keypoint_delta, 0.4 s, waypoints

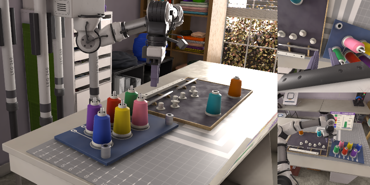R 65 310 1035, 0 100 -1, -18 -1 -98, 33. Base. Camera 436, 1 32 95, 100 -4 0

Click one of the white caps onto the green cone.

R529556545499500501499500501 B500500500
